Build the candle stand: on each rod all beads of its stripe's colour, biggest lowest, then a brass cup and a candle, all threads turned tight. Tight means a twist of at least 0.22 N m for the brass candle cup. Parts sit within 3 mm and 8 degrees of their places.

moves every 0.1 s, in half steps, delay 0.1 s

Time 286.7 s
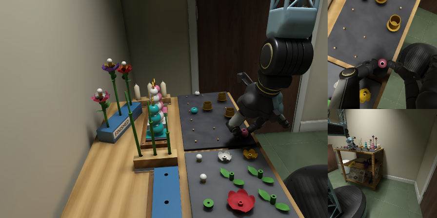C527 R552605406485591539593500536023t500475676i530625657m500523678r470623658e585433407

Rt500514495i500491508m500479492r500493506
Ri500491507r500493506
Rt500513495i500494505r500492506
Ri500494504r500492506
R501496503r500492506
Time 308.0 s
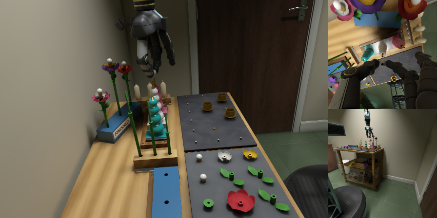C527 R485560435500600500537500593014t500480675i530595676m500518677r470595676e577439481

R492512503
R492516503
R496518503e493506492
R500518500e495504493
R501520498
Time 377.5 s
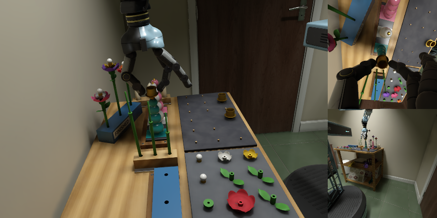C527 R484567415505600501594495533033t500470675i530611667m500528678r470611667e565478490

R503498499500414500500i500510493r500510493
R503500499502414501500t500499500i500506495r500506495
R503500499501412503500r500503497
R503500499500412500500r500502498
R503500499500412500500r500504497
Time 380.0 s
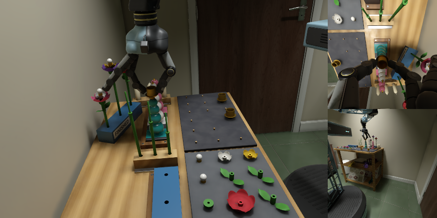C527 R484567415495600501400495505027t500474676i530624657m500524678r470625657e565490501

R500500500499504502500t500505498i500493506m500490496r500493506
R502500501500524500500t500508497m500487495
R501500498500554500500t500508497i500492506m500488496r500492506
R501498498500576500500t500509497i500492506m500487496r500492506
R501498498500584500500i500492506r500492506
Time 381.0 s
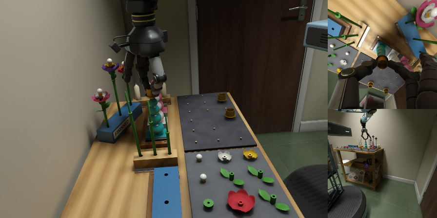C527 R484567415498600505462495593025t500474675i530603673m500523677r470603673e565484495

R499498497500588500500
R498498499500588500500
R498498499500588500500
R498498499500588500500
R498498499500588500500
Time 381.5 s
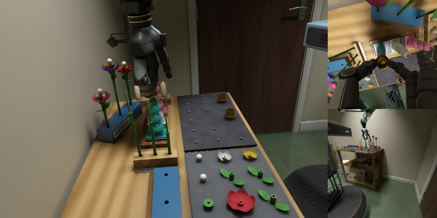C527 R483567415502600505541494591025t500475675i530600675m500524678r470600675e565481491

R498498499499588502500
R498498499499588502500
R500498500500588500500
R498498499500588500500
R497498501499588502500
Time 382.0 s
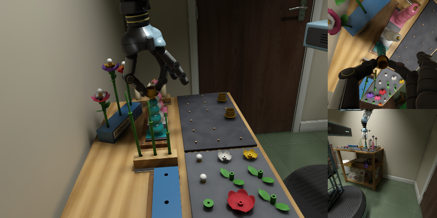C527 R483567415505600502594494533025t500475675i530600675m500524678r470600675e565477489

R499498502499588502500
R499498502498588499500
R500498500498588499500
R500498500499588502500
R500498500499588502500
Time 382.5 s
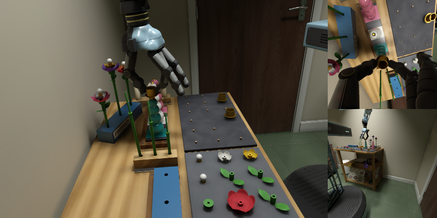C527 R483567415505600498589495455025t500475675i530600675m500524678r470600675e567472489

R499498502500576500500
R497498501500544500500
R500500500500516500500
hold
hold
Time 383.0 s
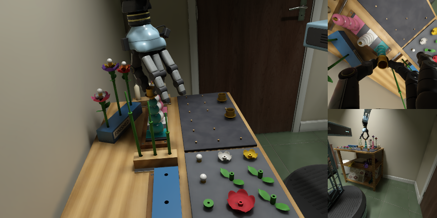C527 R483567415504600496567495426025t500475675i530600675m500524678r470600675e568469489

R498498499t500507498m500485495r500499500
Rt500505499m500490497
Rt500501500m500498500r500501500
R500500500499496502500t500500499m500501500r500501500
Rt500499500
R498500499500486500500m500500499
R498498499500456500500t500499500m500501500
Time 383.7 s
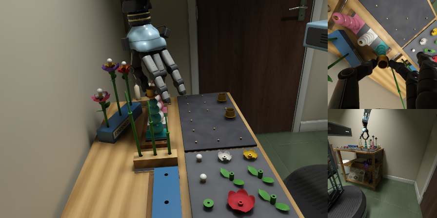C527 R483567415504600496570495429028t500474675i530600675m500526678r470600675e568469489

R500500500500426500500t500498500m500502500
R501500503500412500500
R501500498500412500500m500501500
R499500497502412501500t500498500i500511493r500511493
R501500498502412501500i500515491r500517489
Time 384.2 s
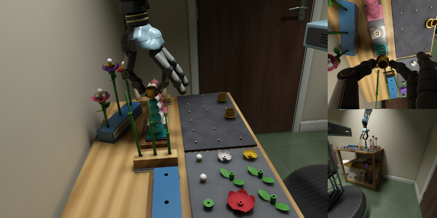C527 R483567415505600500600495496032t500472675i530601674m500528678r470602674e566475489

R501500498500412500500t500498500i500519487m500501500r500518488
R503500499500412500500r500512491
R501498498500412500500r500507494
R503498499500412500500i500505496r500505495
R503500499500414500500r500504496
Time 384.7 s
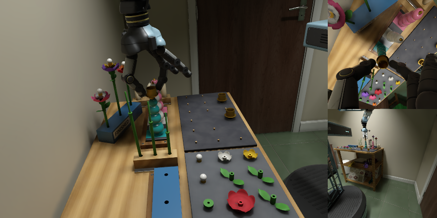C527 R483567415504600504572494569035t500470675i530618663m500529678r470621660e565479490

R502500501499414502500i500505496r500503497
R503500499499412502500i500505496r500502498
R503498499500412500500
R503500499500412500500
R503500499500412500500i500502498r500501500e499518515
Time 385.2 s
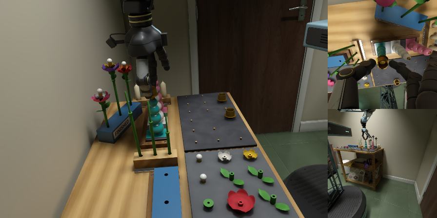C527 R483567415500600505500495600035t500470675i530623659m500529678r470624657e565482493

R502500501500412500500
R502500501500414500500
R502500501500414500500i500503497
R502500501500414500500
R502498501500414500500
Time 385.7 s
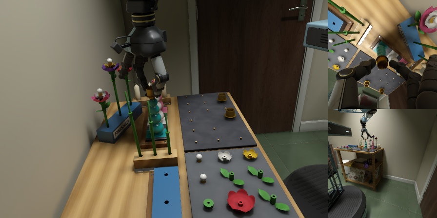C527 R484567415496600504428495569035t500470675i530623659m500529678r470625657e565486497

R502498501499416502500
R501498503499416502500
R502500501500418500500
R502502501501444498500
R502500501500476500500
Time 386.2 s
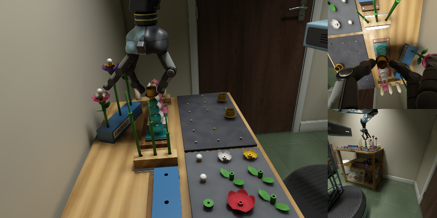C527 R484567415495600501400495506035t500470675i530622659m500529678r470625657e565489501

hold
hold
R500500500500502500500i500502498m500499500
R500500500500504500500t500503500m500496500
Rt500507500m500492500
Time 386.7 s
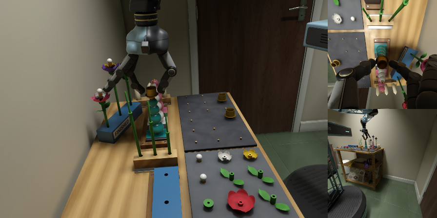C527 R484567415494600500400494505033t500470675i530622660m500528678r470625657e565489501

Rt500510500m500490500
R500498500500502500500t500501500m500497499
R500498500500508500500t500503499i500501499m500493497r500498502
R500500500500536500500t500506497i500497503m500488495r500493506e496502494
R501500498500566500500t500508497i500493505m500487495r500490508
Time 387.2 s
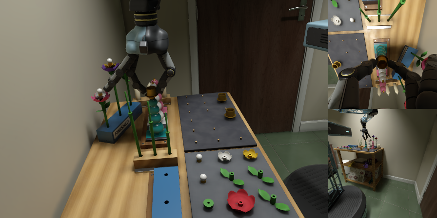C527 R484567415495600501402495517025t500474676i530620661m500523678r470623659e565489500

R501500498500580500500t500510497i500492506m500486495r500491507e500472482
R501498498500584500500i500492506r500492506
R501498498500584500500i500492505r500492505
R500498500500586500500i500492505r500492505
R501498498500588500500t500508497r500492505
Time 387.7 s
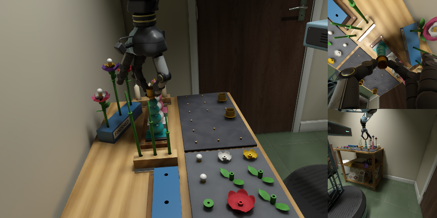C527 R484567415497600504440495580024t500475675i530607670m500523677r470608669e565483496

R499498497500588500500i500493504r500492505
R499498497500588500500r500492504
R498498499500588500500
R498498499500588500500i500496502m500485495r500496502
R498498499500588500500r500495502
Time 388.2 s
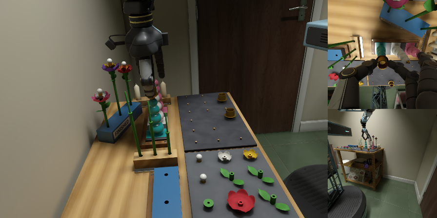C527 R483567415501600505517495598024t500475675i530600674m500523678r470599675e565480491

R498498499500586500500
R498498499499588502500
R498498499499590502500t500508498i500498501
R498498499500590500500
R498498499500590500500
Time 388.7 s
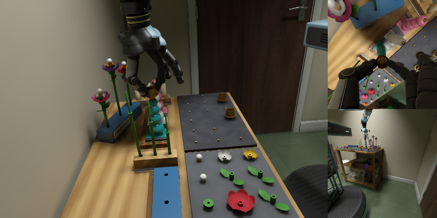C527 R483567415504600503583495556024t500476675i530597676m500523678r470594676e565476489

R498498499500590500500
R500498500500588500500
R500500500500588500500
R500498500499588502500
R500498500499588502500
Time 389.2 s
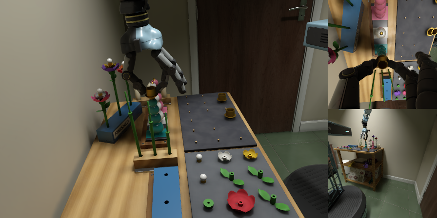C527 R483567415505600499597495478024t500476675i530597676m500523678r470594676e567471488

R500498500497588501500
R500498500498586499500
R500500500500562500500
R498498499500528500500
hold
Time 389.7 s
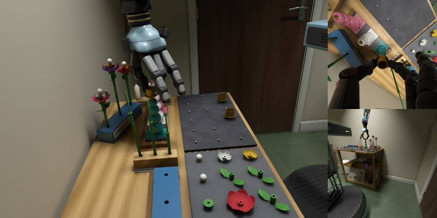C527 R483567415504600496567495426024t500475676i530597676m500523678r470594676e569466487

hold
Rt500507497m500487496
R500500500t500503499m500494498
R500500500500496500500t500499500m500501500
hold
R500500500500496500500t500499500
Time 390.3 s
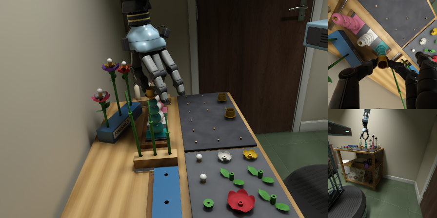C527 R483567415504600496568494427027t500474676i530597676m500525678r470594676e569466487

R500500500500490500500t500499500m500500499e499510506
R500500500500462500500t500497500m500501500e494526513
R500500500500432500500t500496500m500503500
R500500500499416502500t500497500m500503500
R500498500499412502500
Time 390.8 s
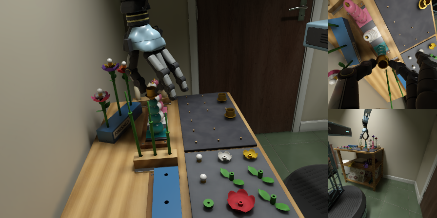C527 R483567415505600498592495461033t500471676i530597676m500528678r470594676e567472489

R501498498502412501500t500499500i500508496r500509496
R499500497502412501500i500516491r500517491
R501500498500412500500t500499500i500521487r500517491
R502500501500414500500i500517488r500516489
R503500499500414500500i500512490r500514489
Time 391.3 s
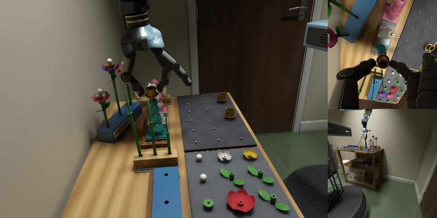C527 R483567415505600502592495540035t500470676i530617664m500529678r470613667e565477490

R502500496500412500500i500507494r500511491
R501500498500412500500i500504496
R502500501500412500500i500505496r500504497
R503498499499412502500i500505496
R503498499499412502500
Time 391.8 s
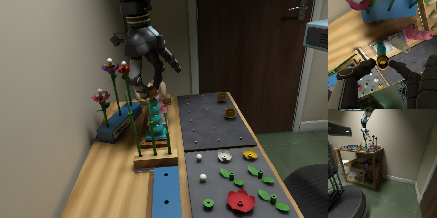C527 R483567415502600505534495594035t500470676i530624658m500529678r470625657e565481492

R503500499500412500500i500501499
R503502499502414501500i500501499
R503500499500414500500
R504498502500412500500
R501500503500412500500
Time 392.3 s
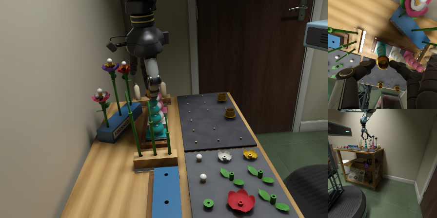C527 R484567415498600505456495590035t500470676i530623658m500529678r470625657e565484495

R502498501500414500500
R502500501500416500500
R502500501500416500500
R502500501500416500500e502522519
R501498503500416500500
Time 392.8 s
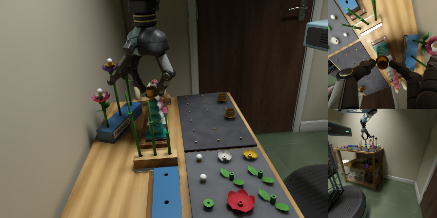C527 R484567415495600502406495532035t500470676i530623658m500529678r470625657e565487499

R502500501500438500500
R502500501500470500500
hold
hold
Ri500501499
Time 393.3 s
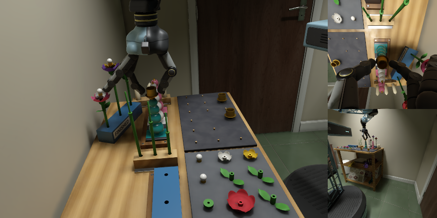C527 R484567415495600500400495504035t500470676i530623658m500529678r470625657e565489501

R500498500500502500500t500504500m500497500
Rt500507500m500493500
R500500500500502500500t500510500i500502498m500490500
Rt500501500m500499500
R500500500500502500500t500503499i500500499m500495498r500498502
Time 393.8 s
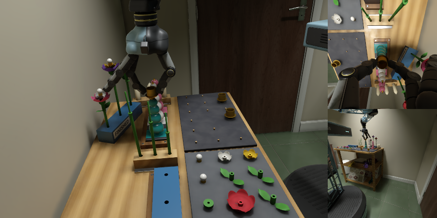C527 R484567415495600501400495506026t500474676i530622659m500524679r470625657e565489501

R500500500500508500500t500506497i500497503m500490496r500494505
R501500498500536500500t500509496i500493506m500487495r500491507
R501500498500566500500t500508497i500493506r500492506
R501498498500582500500t500510497i500492506m500486496r500492506
R501498498500584500500i500494505r500492505
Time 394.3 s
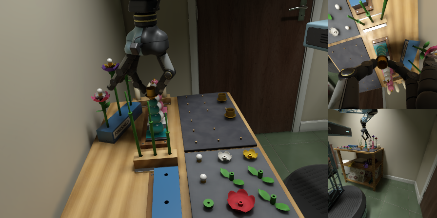C527 R484567415496600503411495545024t500475675i530612667m500523677r470615665e565487498

R501498498500584500500i500497502r500492505
R498498499500586500500i500498501r500492505
R498498499500588500500i500497501r500492505e498492486
R498498499500588500500i500497502r500492505
R499500497500588500500i500495503r500492504
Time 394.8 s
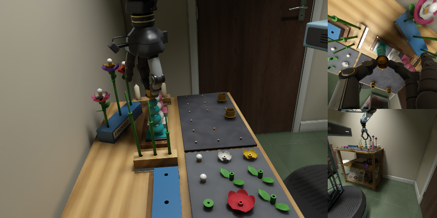C527 R483567415499600505469495595024t500475675i530606671m500523678r470602673e565484494

R499498497500588500500i500494503m500486495
R498498499500586500500i500497502r500496502
R498500499500586500500i500497501m500485495r500497501
R500500500500588500500
R500498500500588500500
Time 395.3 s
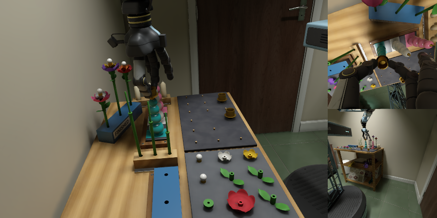C527 R483567415503600505547495588024t500476675i530600674m500524678r470595676e565480491

R498498499500588500500t500508498i500497501
R498500499500588500500i500496502
R500500500500588500500
R500500500500588500500
R500498500500588500500
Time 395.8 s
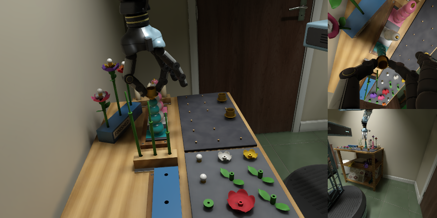C527 R483567415505600502596494527024t500476675i530596676m500524678r470595676e565476489

R500500500500588500500
R500500500500588500500
R500498500499588502500e507482504
R500500500499588502500
R500500500500588500500
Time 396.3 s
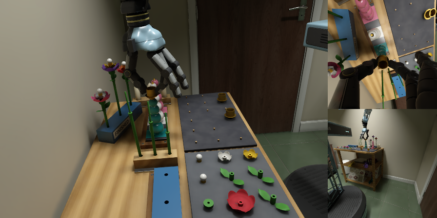C527 R483567415504600497586495449024t500476676i530596676m500524678r470595676e567471489

R500500500500566500500
R500500500500530500500
hold
hold
Rt500505498i500499500m500489496
Rt500502499m500497499
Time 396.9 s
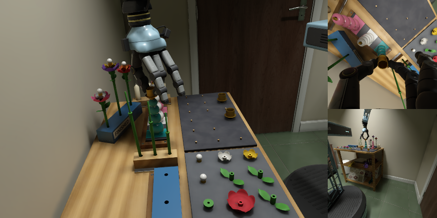C527 R483567415503600496567495426025t500475676i530595676m500525678r470595676e568468489

Rt500499500i500501500m500501500
R498500499500496500500i500501500
Rt500499500
R500500500500490500500t500499500m500501500
R500500500500462500500t500496500m500503500e494524513
R500500500500432500500t500495500m500504500
R500500500500416500500t500497500m500502500
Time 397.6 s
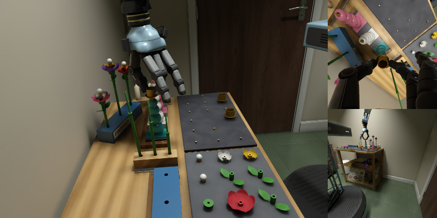C527 R483567415504600497580495441031t500473676i530596676m500528678r470595676e567473490

R501500498500412500500t500498500i500513493r500513493
R501498498500412500500t500499500i500520488r500520489
R500500500500412500500i500520487r500520488
R501500498500412500500i500514490r500517488
R501500498499412502500i500510492r500511491
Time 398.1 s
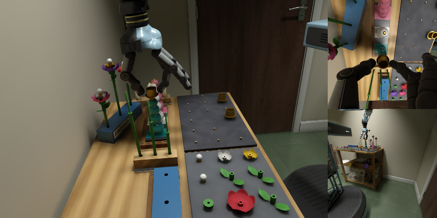C527 R483567415505600501598495517035t500470676i530615665m500529678r470614665e565478490

R503500499500414500500i500507494r500508494
R503500499500414500500
R501498498500412500500
R503500499500412500500
R503500499499412502500
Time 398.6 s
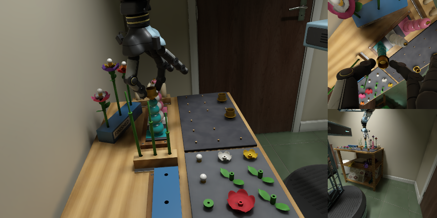C527 R483567415503600504556495583035t500470676i530624657m500529678r470624657e564482491

R503500499499412502500
R503498499500412500500
R502498501502414501500r500501499
R502500501500414500500
R502500501500412500500
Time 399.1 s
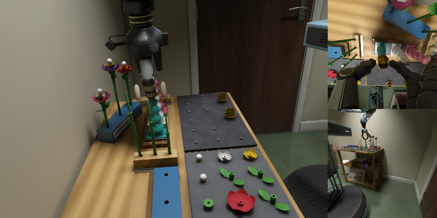C527 R483567415499600505479494598035t500470676i530624657m500529678r470624658e564484494

R502500501500412500500
R502500501499414502500e502516519
R504498502499416502500
R504498502500416500500
R502498501500416500500
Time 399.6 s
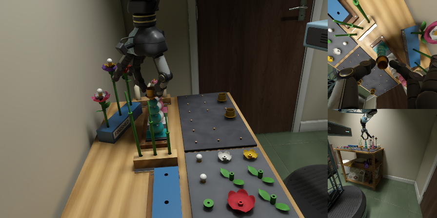C527 R484567415495600503416494553035t500470676i530624657m500529678r470624658e565488499

R502500501500416500500
R501502503500438500500
R500500500500470500500
hold
hold
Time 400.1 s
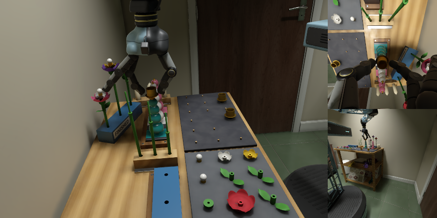C527 R484568415494600500400494504035t500470676i530624657m500529678r470624658e565490501

R502498501
R502498501500502500500t500504500m500496500
Rt500507500m500492500
R500498500500502500500t500510500m500490500
R500498500500502500500t500502499m500498499r500501499
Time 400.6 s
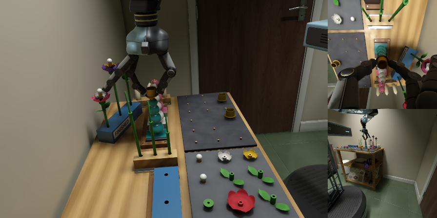C527 R484567415495600500400495505026t500474676i530624657m500524679r470624658e565490501

R500498500500502500500t500504498i500497503m500494497r500499501
R500500500500508500500t500507497i500493506m500488495r500495504
R500500500500536500500t500509497i500493506m500486495r500492507e499502497
R501498498500566500500t500510497i500492506m500486496r500492507
R501498498500580500500i500492506r500492506e502460479
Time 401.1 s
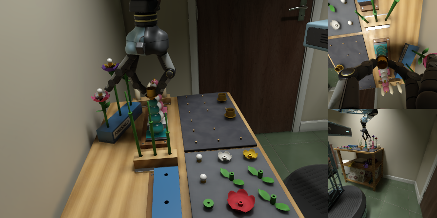C527 R484567415495600501405495530025t500474676i530617663m500523677r470617664e565490500

R501498498500582500500i500492506r500493505
R501498498500582500500i500492505r500495503e503464479
R500498500500584500500i500492505
R500498500500586500500i500493504
R498500499500588500500i500493504m500486495r500504498
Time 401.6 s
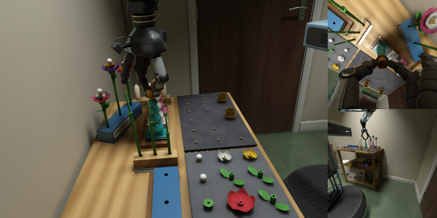C527 R484567415497600505452495588024t500475676i530605671m500523678r470603673e565481494

R500498500500588500500
R500498500500588500500i500495502
R498498499500588500500
R498498499500588500500i500497501r500499500
R498498499500590500500i500496502
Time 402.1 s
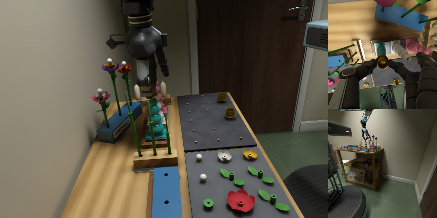C527 R483567415502600505531495595024t500475676i530598675m500524678r470607671e565477490

R500498500500592500500m500485495r500498501
R500498500500592500500r500495503
R498498499500590500500
R498498499499590502500e506474487
R500498500499592502500
